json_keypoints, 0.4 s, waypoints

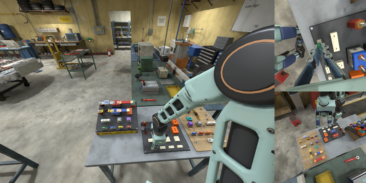R 296 164 54, 1 0 -100, 90 43 1, 8. Base. Camera 1 168 691, 75 30 -59, 37 -93 0
{"arm": {"points": [294.9, 163.5, 174.1, 283.5, 158.1, 54.0, 308.5, 170.0, 54.3]}, "base": [0.0, 0.0, 0.000]}

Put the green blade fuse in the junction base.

{"arm": {"points": [294.7, 163.5, 168.5, 286.5, 159.6, 48.4, 305.0, 168.3, 48.6]}}
